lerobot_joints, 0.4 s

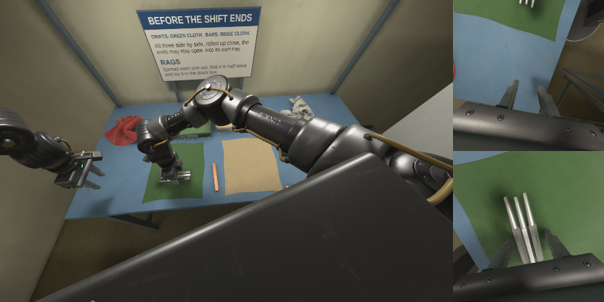R joints 81 -15 -116 69 -65 0 104, 465 74 18, 0 0 -100, 95 -30 0, 64. L joints 105 42 -126 108 -63 3 46, 492 328 140, 1 0 -100, -95 30 0, 40. Torso joints 835. Base. Head -23 57. Camera 114 -27 668, 50 -21 -84, -39 -92 0
{"right_j1.pos": 81.0, "right_j2.pos": -15.1, "right_j3.pos": -115.6, "right_j4.pos": 69.4, "right_j5.pos": -65.3, "right_j6.pos": -0.4, "right_j7.pos": 103.9, "right_grip.pos": 58, "left_j1.pos": 105.0, "left_j2.pos": 41.9, "left_j3.pos": -125.5, "left_j4.pos": 108.3, "left_j5.pos": -62.6, "left_j6.pos": 2.6, "left_j7.pos": 46.2, "left_grip.pos": 36, "t1.pos": 835.4, "forward.pos": 0.0, "left.pos": 0.0, "turn_left.pos": 0.0, "pan.pos": -23.0, "tilt.pos": 57.4}

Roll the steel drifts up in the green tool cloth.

{"right_j1.pos": 83.2, "right_j2.pos": -13.6, "right_j3.pos": -113.2, "right_j4.pos": 74.5, "right_j5.pos": -67.6, "right_j6.pos": -0.9, "right_j7.pos": 106.7, "right_grip.pos": 48, "left_j1.pos": 100.2, "left_j2.pos": 38.4, "left_j3.pos": -124.3, "left_j4.pos": 112.3, "left_j5.pos": -61.2, "left_j6.pos": -3.0, "left_j7.pos": 53.3, "left_grip.pos": 33, "t1.pos": 835.3, "forward.pos": 0.0, "left.pos": 0.0, "turn_left.pos": 0.0, "pan.pos": -22.8, "tilt.pos": 57.3}
